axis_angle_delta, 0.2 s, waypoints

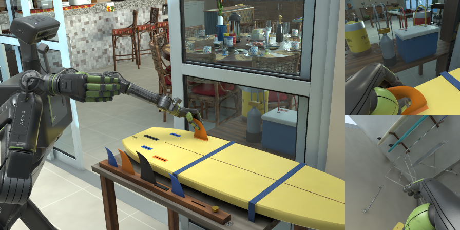R 409 -335 1355, 85 51 -13, 52 -85 11, 96, tips 15 -12 123, 21 106 124, 4 106 125, -13 107 122, -28 104 102. L 621 504 879, 49 -28 -83, -69 -71 -17, 0, tips 17 -40 123, 21 -54 125, 2 -51 124, -13 -48 121, -28 -50 109. Base. Camera 706 -1408 1630, -11 94 -33, 99 10 -5

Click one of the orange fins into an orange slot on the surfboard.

right position: 0.0 0.0 0.0; rotation: -0.03 -1.00 -0.05 0.1
left position: 0.3 0.1 0.4; rotation: -0.32 -0.53 0.79 0.4; thumb: 0.2 -2.3 -1.1; index: -0.1 1.3 -0.6; middle: 0.1 0.5 -0.3; ring: 0.0 0.3 -0.1; little: 0.0 0.0 0.0
base: 0.0 0.0 0.0
